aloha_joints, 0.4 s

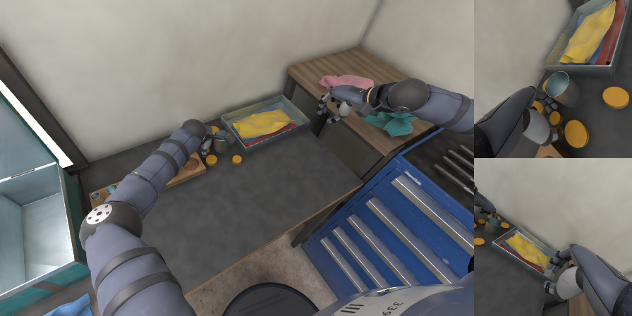R joints 75 67 -73 119 52 -59 48, 559 -252 214, 21 4 -98, 96 19 21, 23, tips 15 28 125, 24 66 126, 6 65 125, -10 40 66, -21 39 60. L joints 67 24 -81 66 54 -47 24, 687 102 15, 1 3 -100, -91 41 0, 37, tips 15 -21 124, 24 -72 125, 6 -73 125, -10 -40 66, -21 -39 60. Torso joints 686. Base. Camera 170 213 665, 55 -26 -80, -33 -94 8
[1.166, 0.419, -1.415, 1.149, 0.950, -0.815, 0.426, 0.38, 0.015, -0.021, 0.124, 0.024, -0.072, 0.125, 0.006, -0.073, 0.125, -0.010, -0.040, 0.066, -0.021, -0.039, 0.060, 1.301, 1.173, -1.268, 2.081, 0.907, -1.028, 0.837, 0.23, 0.015, 0.028, 0.125, 0.024, 0.066, 0.126, 0.006, 0.065, 0.125, -0.010, 0.040, 0.066, -0.021, 0.039, 0.060, 0.686, 0.000, 0.000, 0.000]

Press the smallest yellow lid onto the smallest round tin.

[1.166, 0.419, -1.415, 1.150, 0.950, -0.815, 0.426, 0.27, 0.015, -0.026, 0.124, 0.024, -0.067, 0.125, 0.006, -0.066, 0.126, -0.010, -0.040, 0.066, -0.021, -0.039, 0.060, 1.301, 1.173, -1.268, 2.080, 0.907, -1.028, 0.837, 0.24, 0.015, 0.027, 0.124, 0.024, 0.066, 0.126, 0.006, 0.065, 0.125, -0.010, 0.040, 0.066, -0.021, 0.039, 0.060, 0.686, 0.000, 0.000, 0.000]
